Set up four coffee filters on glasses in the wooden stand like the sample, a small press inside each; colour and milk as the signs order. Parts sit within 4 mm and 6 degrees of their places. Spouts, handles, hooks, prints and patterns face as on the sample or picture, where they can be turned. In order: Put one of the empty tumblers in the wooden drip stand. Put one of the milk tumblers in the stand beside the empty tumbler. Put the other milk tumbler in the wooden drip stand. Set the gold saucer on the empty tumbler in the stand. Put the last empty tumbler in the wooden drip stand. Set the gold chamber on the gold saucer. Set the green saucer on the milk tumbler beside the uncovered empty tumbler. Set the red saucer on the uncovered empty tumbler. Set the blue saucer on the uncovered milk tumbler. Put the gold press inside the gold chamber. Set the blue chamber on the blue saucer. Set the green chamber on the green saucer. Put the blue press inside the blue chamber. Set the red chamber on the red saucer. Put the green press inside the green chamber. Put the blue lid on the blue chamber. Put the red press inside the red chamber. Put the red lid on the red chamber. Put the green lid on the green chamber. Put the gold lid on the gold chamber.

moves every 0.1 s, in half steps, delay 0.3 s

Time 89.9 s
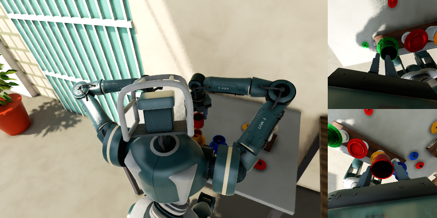C543 R519684421500600499597501524057e587627389 L463692443501600500560499420016e387639440

B497537480
B497536481
B497534483
B496530484
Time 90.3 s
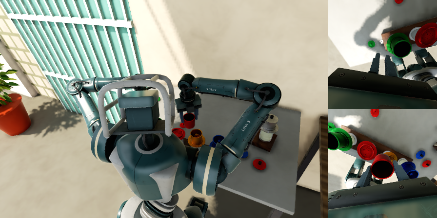C543 R508684422500600499598500518057e574627387 L453692447501600500555499417016e378639449

B497526486
B498521489
B499516492
L500500500 B499509495
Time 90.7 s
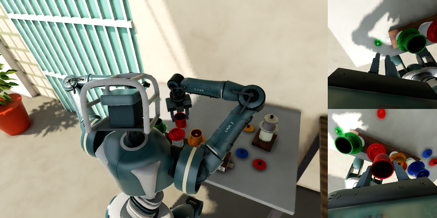C543 R497684424500600499599500513057e562627386 L444692452501600500551499414016e369639458

hold
hold
hold
hold
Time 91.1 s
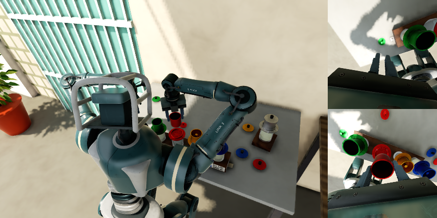C543 R492684426500600499599500511057e556627385 L440692455501600499549499413016e365639462

L500504500500500500510
R498508500 L498518500
R498518500 L496538501
R496530501500498500500 L494568501500498500500
